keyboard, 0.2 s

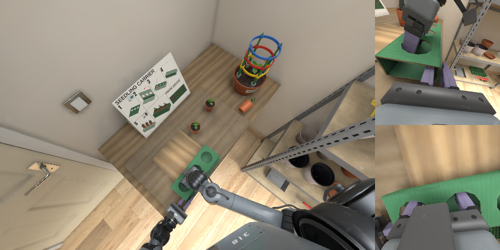R -2 921 70, -21 96 18, 65 0 76, 77. L 8 916 -40, 62 27 73, 77 -4 -64, 21. Base. Head -28 69. Camera 958, 0 93 36, 100 0 0

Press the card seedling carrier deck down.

R> d2 r5 s2 L> a4 r1 s7 j1
